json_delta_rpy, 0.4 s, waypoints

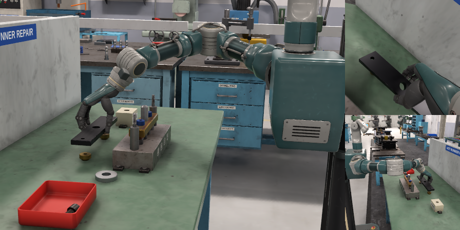R 606 -116 62, -3 9 -100, 98 21 -1, 50, tips 16 16 125, 21 82 125, 3 79 126, -13 76 122, -28 75 109. Base. Camera 172 1201 450, 15 -96 -24, -99 -16 2

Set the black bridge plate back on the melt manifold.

{"arm": {"position": {"x": -104.4, "y": 0.5, "z": 117.2}, "rotation": {"roll": 0.2, "pitch": 0.0, "yaw": -1.2}, "grip": 0.37, "thumb": {"thumb_x": 3.8, "thumb_y": 48.9, "thumb_z": -19.7}, "index": {"index_x": -0.5, "index_y": -29.6, "index_z": -6.5}, "middle": {"middle_x": 0.6, "middle_y": -16.1, "middle_z": -4.4}, "ring": {"ring_x": 1.3, "ring_y": -7.1, "ring_z": -1.8}, "little": {"little_x": 0.1, "little_y": -0.2, "little_z": 0.0}}, "base": {"forward": -0.1, "left": 0.0, "turn_left": 0.0}}
